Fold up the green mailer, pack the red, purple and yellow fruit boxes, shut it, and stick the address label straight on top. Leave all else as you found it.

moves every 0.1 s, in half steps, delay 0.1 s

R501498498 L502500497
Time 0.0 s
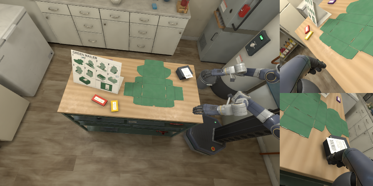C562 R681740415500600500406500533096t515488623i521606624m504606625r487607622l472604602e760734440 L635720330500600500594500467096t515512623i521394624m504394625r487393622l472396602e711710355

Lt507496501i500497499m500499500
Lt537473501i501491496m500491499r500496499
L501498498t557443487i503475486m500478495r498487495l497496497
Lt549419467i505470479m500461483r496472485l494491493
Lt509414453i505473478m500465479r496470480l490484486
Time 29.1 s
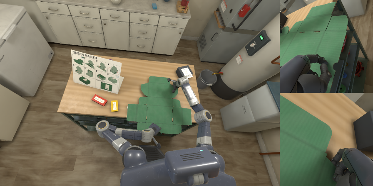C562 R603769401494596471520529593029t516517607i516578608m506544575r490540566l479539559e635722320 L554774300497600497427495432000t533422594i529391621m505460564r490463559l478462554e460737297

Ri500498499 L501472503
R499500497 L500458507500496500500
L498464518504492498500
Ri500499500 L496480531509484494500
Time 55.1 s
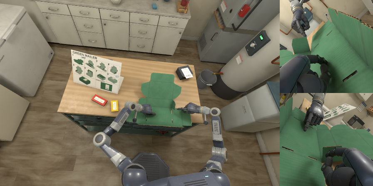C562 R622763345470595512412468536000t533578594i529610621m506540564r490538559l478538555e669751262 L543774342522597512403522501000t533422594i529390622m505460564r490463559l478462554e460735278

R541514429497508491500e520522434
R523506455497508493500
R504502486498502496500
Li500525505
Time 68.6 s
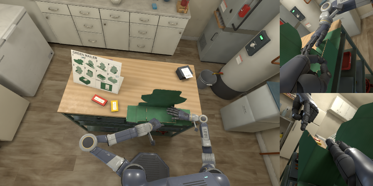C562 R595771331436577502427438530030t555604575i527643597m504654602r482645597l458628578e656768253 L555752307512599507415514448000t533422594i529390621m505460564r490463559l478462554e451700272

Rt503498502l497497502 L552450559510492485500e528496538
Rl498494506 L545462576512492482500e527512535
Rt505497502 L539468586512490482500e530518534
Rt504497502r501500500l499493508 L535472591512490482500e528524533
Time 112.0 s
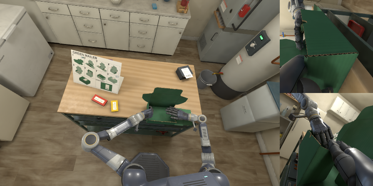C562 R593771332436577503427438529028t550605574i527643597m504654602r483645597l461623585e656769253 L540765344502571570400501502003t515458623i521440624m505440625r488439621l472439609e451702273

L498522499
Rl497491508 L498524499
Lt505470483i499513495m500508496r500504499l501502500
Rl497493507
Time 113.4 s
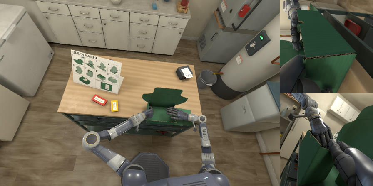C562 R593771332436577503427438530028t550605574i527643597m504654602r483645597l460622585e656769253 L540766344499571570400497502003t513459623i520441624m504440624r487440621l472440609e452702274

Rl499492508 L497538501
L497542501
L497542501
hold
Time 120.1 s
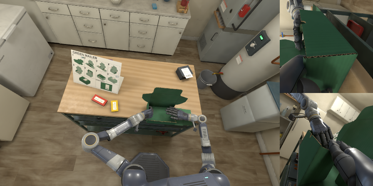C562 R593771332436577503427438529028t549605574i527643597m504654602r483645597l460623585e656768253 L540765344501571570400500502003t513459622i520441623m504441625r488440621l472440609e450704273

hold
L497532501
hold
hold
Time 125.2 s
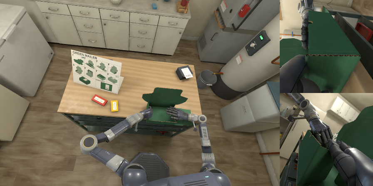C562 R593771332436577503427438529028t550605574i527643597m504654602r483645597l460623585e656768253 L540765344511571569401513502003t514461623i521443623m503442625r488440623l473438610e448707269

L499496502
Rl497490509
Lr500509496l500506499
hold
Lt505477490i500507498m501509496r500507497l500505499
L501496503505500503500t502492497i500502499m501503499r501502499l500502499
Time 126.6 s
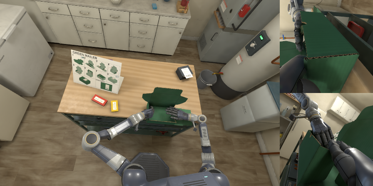C562 R593771332436577503427438529028t550605574i527643597m504654602r483645597l460623585e656769253 L541765344504571571400501505028t514474624i521429625m503432626r488431622l473429609e451700273

Lt500499500i500501500m501500499
Li500507500
Li500508500
L502500501501500503500t500497500i501500500m501500500r500504500l500504500
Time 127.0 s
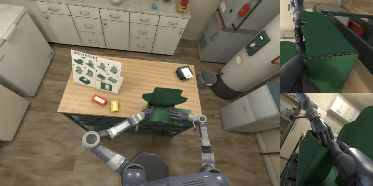C562 R593771332436577503427438529028t550605574i527643597m504654602r483645597l460623585e656769253 L541765344504571571400501505033t515476624i521426625m504430625r487430622l473428609e451700273

Rl497491509 L504500501500500507500t500496500m500499500r500505500l500505500
L504500501501500513500i500498500r500505500l500505500
L504500501502500516500t500497500r500505500l500505500
L506500502502500516500t500497500r500505500l500504500
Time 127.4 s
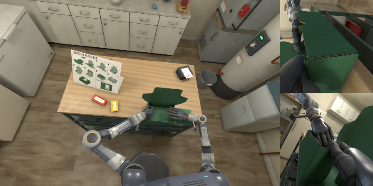C562 R593771332436577503427438529028t550605574i527643597m504654602r483645597l460623585e656769253 L541765344501571571400496505029t515472624i521426625m504429625r487434622l473432609e453699275

L506500502500500514500t500497500r500505500l500504500
L507500500500500514500t500497500r500506500l500504500
Rl497490509 L504500501501500510500t500497500r500506500l500504500
Lt500499500i500502500m500501500r500493500l500493500
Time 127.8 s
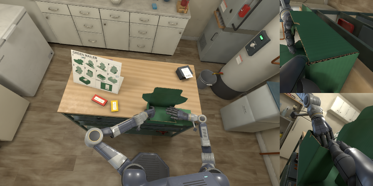C562 R593771332436577503427438529028t550605574i527643597m504654602r483645597l460623585e656769253 L542765345493570571401484505027t515469624i521426625m504429625r487440622l473437609e456697278

Rl497491509 Lt501492497i500505499m500502499
Rl497491509 Lt501486495i500508498m500504499
Rl497491509 Lt501486495i500509498
Rl497491509 Lt501487496m500503500r500501499l500501500
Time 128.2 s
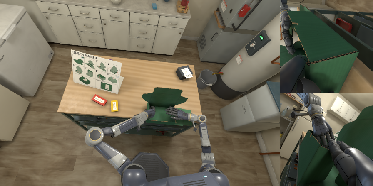C562 R593771332436577503427438529028t550605574i527643597m504654602r483645597l460623585e656769253 L541765345492570571402483505021t516467623i521429625m504431624r487434622l473431609e456697279

Lt501487496m500502500r501503499
Lm500502500
L507498497t501488496l499501500
Lt501488496i500504500m500501500r500501500l499502500
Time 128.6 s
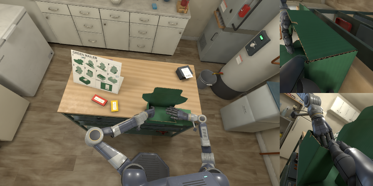C562 R593771332436577503427438529028t550605574i527643597m504654602r483645597l460623585e656769253 L541765345491570571402483505015t516464623i521433624m504435624r488436621l473432609e456697279

Lt501488496
Lm500501499
Rl498491509 L507498497499502490500t501487496i500504499m500502500r500501500l500501500
L504498498499502480500e486506486
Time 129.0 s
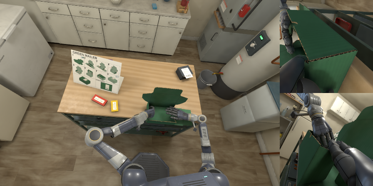C562 R593771332436577503427438529028t550605574i527643597m504654602r483645597l460623585e656769253 L541765345491570571402483505013t515463623i521435625m504436624r488437621l472433609e456697278

L501498498498502477500t501486496l500501500
L501498498498500477500i500504499m500501499l500502500
L504498498498500484500m500502499r500501500
hold
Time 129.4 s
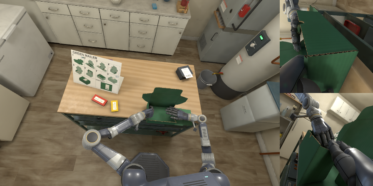C562 R593771332436577503427438529028t550605574i527643597m504654602r483645597l460623585e656768253 L540765345502571571400498505009t515461623i521436624m504437624r488437621l472435609e452698275

Lt501488496m500503500l500501500
hold
Lt501487495
Li499503499r500501500l500501500
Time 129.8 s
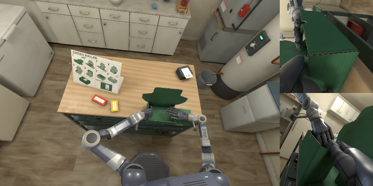C562 R593771332436577503427438529028t550605574i527643597m504654602r483645597l460623585e656768253 L540765345503571570400500505008t515461623i521437624m504438624r488438621l472436609e452698274

Rl497491509 Lt502485494i499504499m500503499
L506500499501502496500t502481492i500506499m500504498r500502500
L506500499502502494500i500505499m500504498
Rl498490509 L506498499500500493500t502481492l500501500
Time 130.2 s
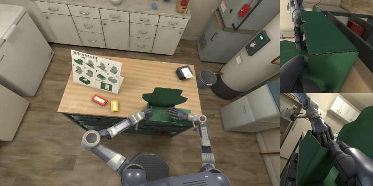C562 R593771332436577503427438529028t550605574i527643597m504654602r483645597l460624585e656768253 L540765345504571570400501505005t515460623i521439624m504439624r488439621l472437609e452698274

L504498501500500493500t502481492m500504499r500502499
L504498501502502494500r500503499
Rl497491508
Rl497491508
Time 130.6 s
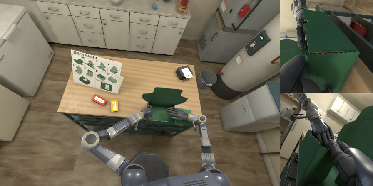C562 R593771332436577503427438529028t550605574i527643597m504654602r483645597l461621586e656768253 L540765345507571570400505505005t515459623i521440624m504439624r488439621l472438609e451700273

hold
hold
L504502498
L505506496502502501500
L505510496501502503500m500505498
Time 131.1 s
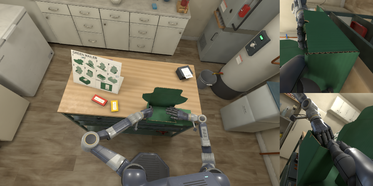C562 R593771332436577503427438529028t550605574i527643597m504654602r483645597l461621587e656768253 L540765345507571570400505505005t515459623i521440624m504439624r488439621l472438609e451700273

L507512497501502503500
Rl498492507 L504516498r500503499e501520503
Rl498493507 L504518498501502503500t503481492e497528501
L504520498502500504500e499526502
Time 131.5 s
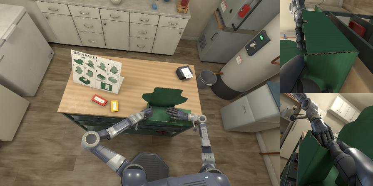C562 R593771332436577503427438530028t550605574i527643597m504654602r483645597l460621587e656768253 L540765345506571570400503505004t514460623i521440624m504440624r487440621l472438609e451700273

L504524498502500504500t504480492i500506498m501503499e499522502
Rl498493508 Le502516504
Rl498493507 L503522499e501516503
Rl499493508 Le495524497
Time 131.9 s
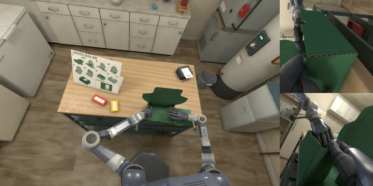C562 R593771332436577503427438530028t550605574i527643597m504654602r483645597l460624584e656768253 L540765345504571570400501504004t513460623i521441623m504440624r487440621l472438609e452700274

Rl499493507
hold
Rl499489511
Rl498488512
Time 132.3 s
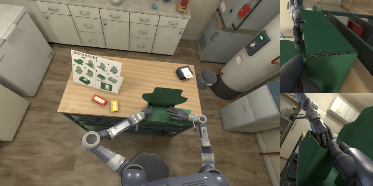C562 R593770332436577503427438529029t550605574i527643597m504654602r483645597l460624584e656769253 L540765345504571570400501504004t512460623i521441623m505440624r487440621l472438609e452700274

Rt501500500l498491509
Rl497488510
Rl498493507
Rl498493506
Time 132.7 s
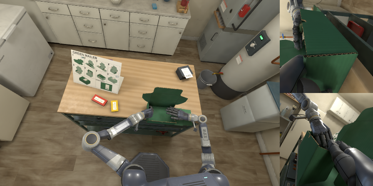C562 R593770332436576504428437529029t552605574i527643597m504654602r483645597l460622586e656769253 L540765345504571570400501504004t512460623i521441623m505440624r487440621l472438609e452701274

Rl498493506 L502524501
Rl498493506 L502528501
Rl498493506 L502532501
Rl498493505 L502534501
L502536501
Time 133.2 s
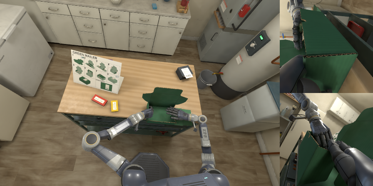C562 R593770332436576504428437529029t552605574i527643597m504654602r483645597l460623586e656769253 L540766345504572570400501504004t511461623i521442623m505441624r487440621l472438609e452701274

Lt506479491
Rl499492506 L501534503505504503500
Rl499494505
hold
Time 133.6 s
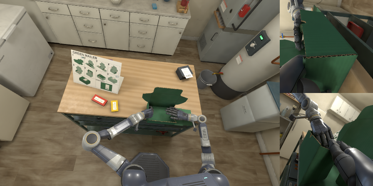C562 R593771331436577502427438530028t551606573i527643597m504654602r483645597l460620586e656769253 L540766344504572569400501504004t510461623i521442623m505441624r488441621l472438609e452700274

Rl499496504
Rl498495505 Lt506481493i500503499
Rt500499502l498496505 L499528504t503492498i500501500m500501500r500501500
Rl498495506 L499520504t500501500i500499500m500499500r500499500l500499500
Rl499495506 L499514504t500502500i500498500m500498500r500498500l500498500
Rl498493507 L497506505t501501499i500496500m500496500r500496500l500496500
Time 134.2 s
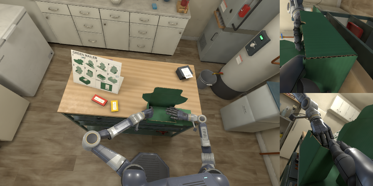C562 R593771331436577502427439530028t550606574i527643597m504654602r483645597l460623584e656769254 L541766344504573568400501505007t509464624i521442623m505441624r488441621l472438609e452700275

Rl498493508 L494498506t501500499r500496500
L494492506m500499500
Rl497492508 L494494508r500499500
Rl497493508 L497498512t500499500
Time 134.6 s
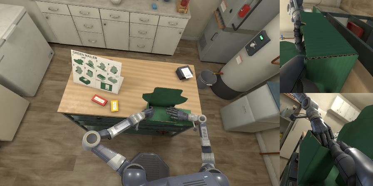C562 R593771332436577502427438530028t550606574i527643597m504654602r483645597l461623584e656769254 L541765345504572570400500506014t510466623i521437624m505437624r488437621l472434609e452700274

Rl497492508 L499500509
hold
Rl496492508 L499502502i500502500
Rl496492508 L499502502m500501500
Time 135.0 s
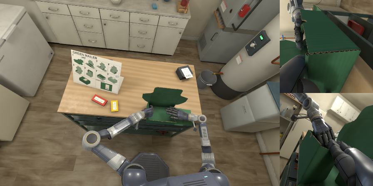C562 R593771332436577502427438530028t550606574i527643597m504654602r483645597l461623585e656769254 L541764346504571571400500506013t510465623i521437624m505437624r487436621l472434609e452701274

hold
Li500502499
hold
L499504502e500496500
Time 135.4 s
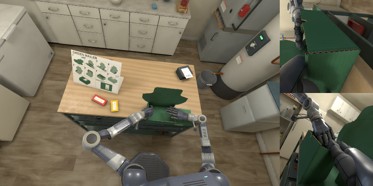C562 R593771332436577502427438530028t550606574i527643597m504654602r483645597l460623584e656769253 L540764346504571571400500506013t510465623i521437624m505438624r487436621l472434609e452701274

L500508500e502498501
L500510500m500501499e502502504
L500512500
hold
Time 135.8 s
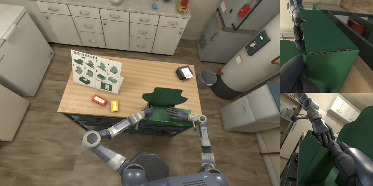C562 R593771332436577502427438530028t549606574i527643597m504654602r483645597l460623585e656769254 L541765346504571571400500505012t510465623i521438623m505438624r487436621l472434609e452700274

hold
Lm500500501
Li499501500
hold
